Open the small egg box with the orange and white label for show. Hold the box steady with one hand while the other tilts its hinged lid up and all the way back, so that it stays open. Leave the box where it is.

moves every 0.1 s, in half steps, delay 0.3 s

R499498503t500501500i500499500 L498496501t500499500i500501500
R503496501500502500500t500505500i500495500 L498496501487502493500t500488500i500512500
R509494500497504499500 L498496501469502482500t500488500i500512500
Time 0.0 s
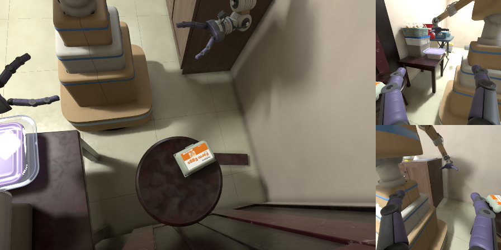C569 R421648331577507563562512423126t500426646i500574647e352601331 L531662392413507450450495587126t500575646i500426647e564597447

R518492495495508498500t500504500i500496500 L498496501442504467500t500490500i500511500
R524490494493510499500t500504500i500496500 L497498504421506455500t500493500i500511500
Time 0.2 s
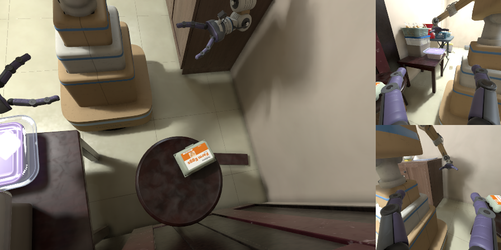C569 R421648331577507563562512423126t500426646i500573647e352601331 L531662392413507451450496587126t500573646i500427647e564597447

R529486492493510499500i500496500 L497496504406508445500t500494500i500511500
R533486490493510499500t500503500i500496500 L498496501401508443500t500495500i500511500
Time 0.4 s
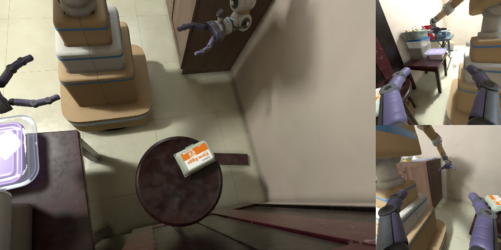C569 R423647330578508562561511421121t500430646i500569647e352601331 L531662392413507450451512587109t500563646i500437647e564597447

R535486489493510499500t500503500i500496500 L498496501405508446500t500494500i500511500
R536486491493512499500i500496500 L498498501403508446500t500493500i500511500
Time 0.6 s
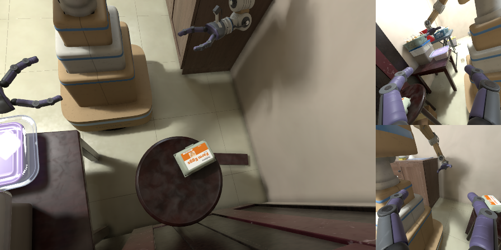C569 R426647329581509558558508419116t500433646i500566647e351603332 L531662392413507451459548578099t500559647i500443647e564598447

R536486491493512499500t500503500 L498498501405508446500t500492500i500511500
R535486489492512497500t500503500i500497500 L498496501402506445500t500492500i500512500
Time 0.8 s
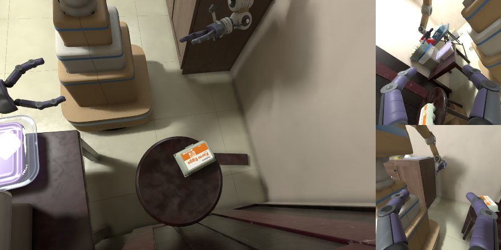C569 R429646328582510556556507417113t500434646i500564647e350604333 L531662392413507451470572563091t500556646i500449647e564598447

R535486489492510497500t500503500i500497500 L498496501404506444500t500492500i500512500
R535488489493510499500t500503500i500496500 L496498502404508444500t500492500i500512500
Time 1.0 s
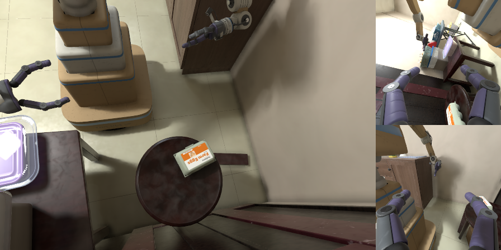C569 R434644327585511552552504415108t500437646i500561647e350606334 L531662392413507451493597525077t500551647i500457647e564599446

R537486490493512499500t500503500 L498498501401508443500t500493500i500513500e489528492
R537486490493512499500t500503500i500496500 L498498501402508445500t500489500i500513500
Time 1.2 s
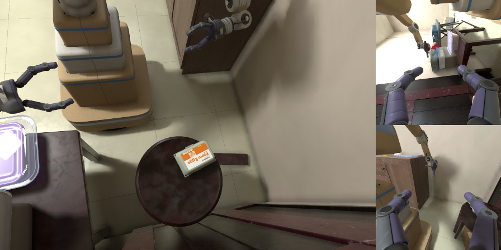C569 R438643325587512548549501413104t500439646i500560647e350609335 L531662392414507450513599491065t500546647i500464647e563600446

R536486491493510499500t500498500i500496500 L496496502405508446500t500488500i500513500
R535486489493510499500i500496500 L496496502402508445500t500487499i500512499
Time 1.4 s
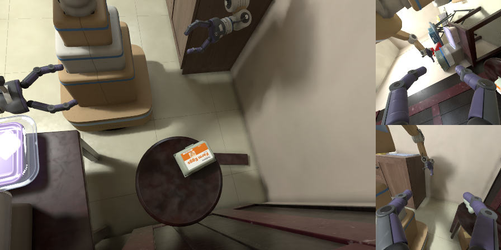C569 R442642324588513545545499411100t500441647i500557647e350610336 L531662392413507450532584456053t500541647i500471647e563601445

R535486489493512499500i500496500 L496498502402508445500t500487499i500507499e490518498
R536486491493512499500i500496500 L498498501402508445500t500487500i500504500e496510500
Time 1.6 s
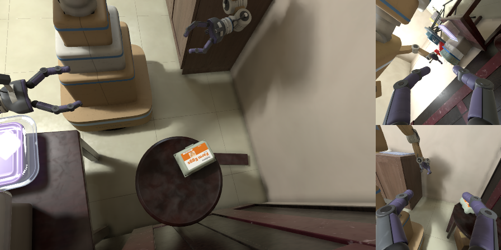C569 R446641322590514541542497409096t500442646i500555647e350612337 L531662392413507450545556430039t500534647i500479647e562604445

R536486491493510499500i500496500 L498496501402508445500t500488500i500502500e498504501
R537488490493510499500i500496500 L498496501402508445500t500498499i500507498e500500500
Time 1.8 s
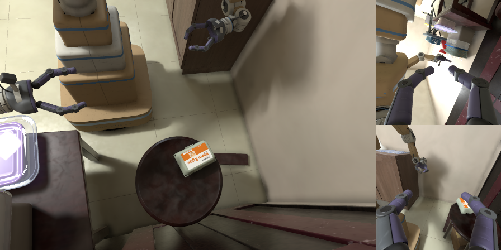C569 R450640321592515537539494408096t500440647i500553647e352613337 L531662392414507450550518415024t500526646i500486647e560607444

R537486488493510499500i500496500 L497496499408506448500t500492496i500517493e499500498
R536488491494510501500i500496500 L498496501423506454500t500496499i500505498e499504498
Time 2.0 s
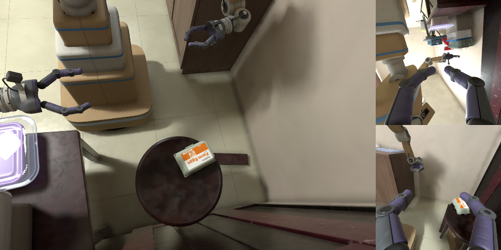C569 R454639320593516533535492407094t500439647i500551647e353614338 L531662392413507450547478414014t500518646i500488647e560608444

R535486489492512502500i500496500 L496494493445504463500t500490497i500509495e511486486
R534486492491512500500i500496500 L496488479472498472500i500506497e533452467
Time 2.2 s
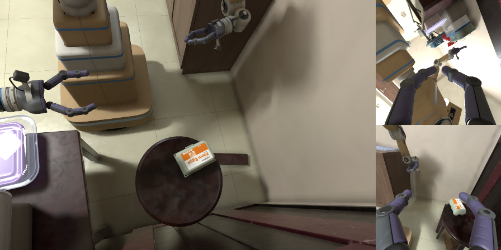C569 R459638318594517530532489406092t500439647i500549647e355615338 L531662392413507450537441428007t500515645i500491646e560608444

R531486491493510499500i500496500 L498486470489494474500t500502502i500492503
R528488493494508501500i500495500 L504484469498492474500
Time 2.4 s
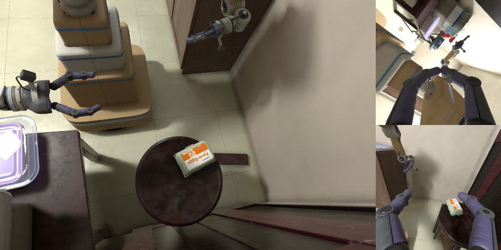C569 R462637317595517527529488405091t500439647i500547647e357615338 L531662392414507450528424441000t500512644i500497643e560608444

R525490492494508501500i500495500 L506484468500490473500
R526490493494508501500i500495500 L503482462498490470500
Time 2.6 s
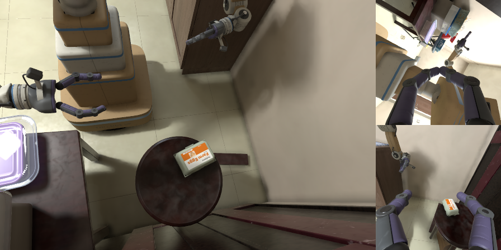C569 R466635316596518522525484404088t500439647i500544647e358616339 L530661389415511449518414452000t500509644i500497643e563604441

R532488493494508501500i500495500 L501478450495492464500
R535486489493510499500i500495500 L501476441496494462500
